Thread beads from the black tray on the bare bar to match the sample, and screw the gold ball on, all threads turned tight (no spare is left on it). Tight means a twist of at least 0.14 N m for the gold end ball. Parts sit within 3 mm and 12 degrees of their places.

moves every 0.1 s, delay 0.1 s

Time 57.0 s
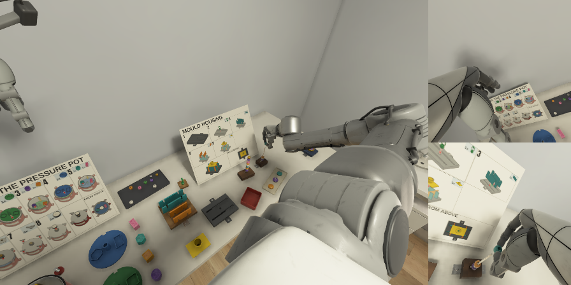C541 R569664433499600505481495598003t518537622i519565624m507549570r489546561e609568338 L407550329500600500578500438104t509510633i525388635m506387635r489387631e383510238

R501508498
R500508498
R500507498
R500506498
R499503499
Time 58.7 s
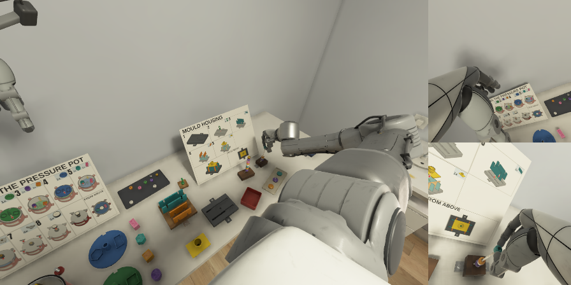C541 R569672433499600505481495598003t518537622i519565624m507549570r489546561e607576338 L407550329500600500578500438104t509510633i525388635m506387635r489387631e383510238

R500529499
R500526499r500500501
R500518498
R500508497t500501500i500499500r499500500
R500501498t500499500i500501500r500500499
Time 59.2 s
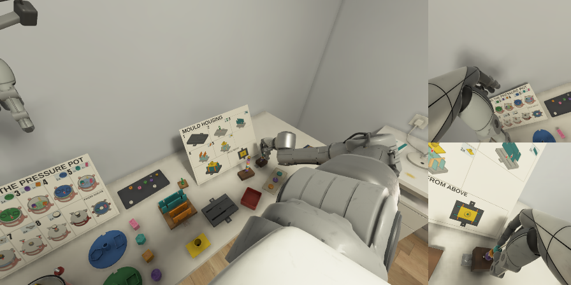C541 R569684433499600505481495598004t517537622i519565624m507549570r489546562e604588336 L407550329500600500578500438104t509510633i525388635m506387635r489387631e383510238

hold
Rt500499500i500501500
Rt500499500i500501500
Rt500497500i500503500
hold
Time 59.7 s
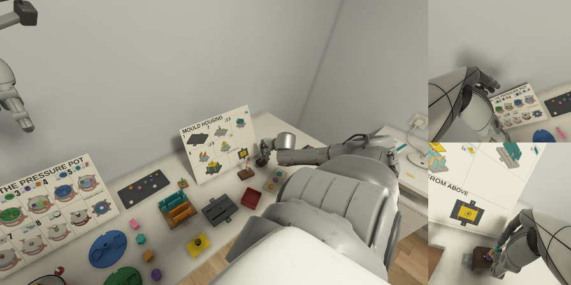C541 R569684433499600505481495598007t517535622i519567624m507549570r489546561e603588336 L407550329500600500578500438104t509510633i525388635m506387635r489387631e383510238

Rm500499503r500499503
Ri499501499m500499506r500499506
R501497498t500499500m499499508r500498507
R501489498i499500500r500499506
R500479499m500500504r500499504
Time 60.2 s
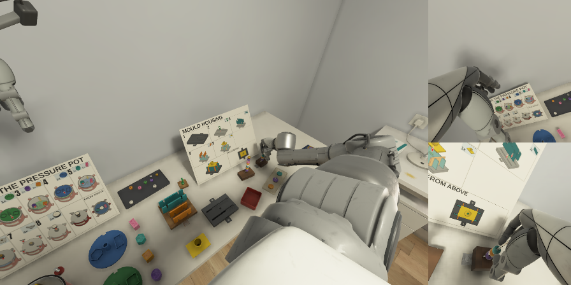C541 R569683433499600505481495598010t517532622i518570623m507547578r489544569e604586336 L407550329500600500578500438104t509510633i525388635m506387635r489387631e383510238

R500466498m500500502
R499456497m500500502
R492456489r500500501e510458502
R482463479e509465499
R472474470500498500500
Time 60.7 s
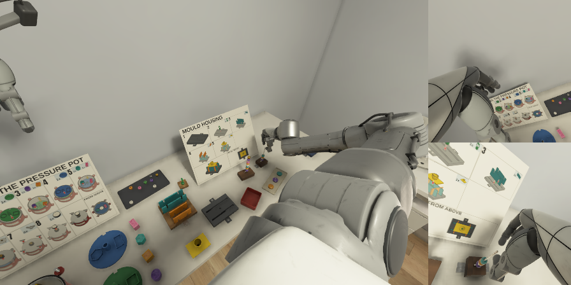C541 R565663429499600506481494598010t517532622i518570624m507547580r489543571e610568336 L407550329500600500578500438104t509510633i525388635m506387635r489387631e383510238

R464483465499495500500
R459489464499492501500
R456493465499490501500
R455496467499489500500
R454498469500487500500e493501509
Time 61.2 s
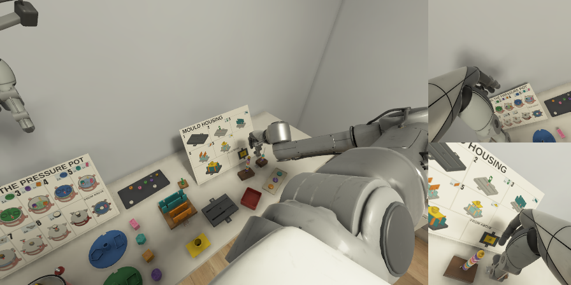C541 R543657411499600505467495594010t517532622i518570624m507547580r489543571e612566334 L407550329500600500578500438104t509510633i525388635m506387635r489387631e383510238

R452499471500486501500e489504513
R451500473499485501500e487505515
R451501476499484500500e484509517
R450502478500483500500e481511519
R449504479500483501500
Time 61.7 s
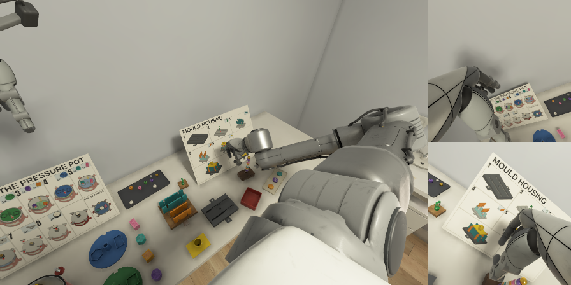C541 R517659398498600505442495581010t517532622i518570624m507547580r489543571e605571342 L407550329500600500578500438104t509510633i525388635m506387635r489387631e383510238

R449505481499482501500
R448506484499482501500
R447507486500482501500
R447509488500482501500
R447510490499482500500
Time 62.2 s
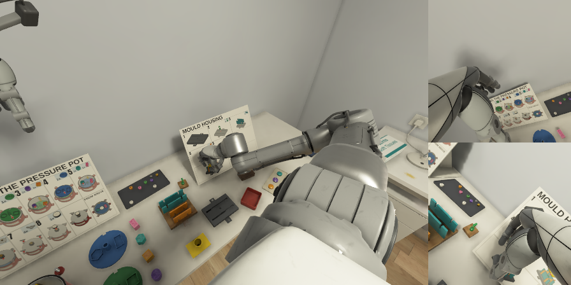C541 R489663390496600504419495558010t517532622i518570624m507547580r489543571e590580352 L407550329500600500578500438104t509510633i525388635m506387635r489387631e384510238

R447511493499483500500
R447512495500484501500
R447513496500484501500
R447514498500484501500
R448516501500486501500
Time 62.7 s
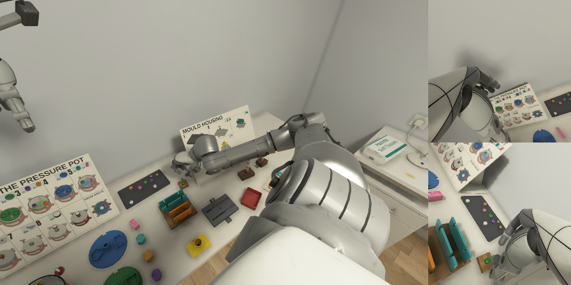C541 R460671388496600501405495531010t517532622i518570624m507547580r489543571e567588363 L408550329500600500578500438104t509510633i525388635m506387635r489387631e384510238

R449518503500487501500
R451520504501488500500
R452523506501489500500
R457526507500492500500
R463527508500495501500
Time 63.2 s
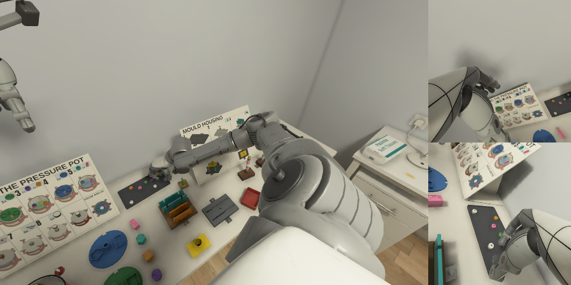C541 R432686391495600499400495509010t517532622i518570624m507547580r489543571e536592368 L408550329500600500578500438104t509510633i525388635m506387635r489387631e384510238

R476523506501498501500e455505497
R488517503
R496509500
hold
R501499498501500500500
